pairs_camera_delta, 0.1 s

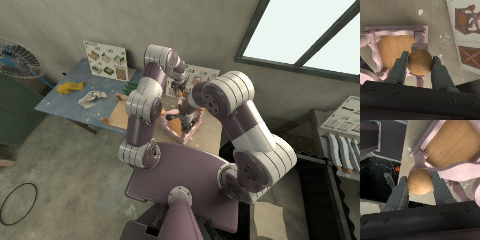R 29 48 737, -1 45 89, -19 -88 44, 45. L -6 -190 857, 0 45 89, 76 -58 29, 44. Base. Camera 1681, 0 -45 -89

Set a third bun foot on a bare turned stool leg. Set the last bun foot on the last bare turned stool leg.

R: position x=+0 y=+1 z=+1 rotation rx=+0.0 ry=+9.5 rz=+18.7 grip=+13 | L: position x=+0 y=+1 z=+2 rotation rx=-0.4 ry=+9.5 rz=+18.7 grip=+14 | base forward=+0 left=+0 turn_left=+0.0
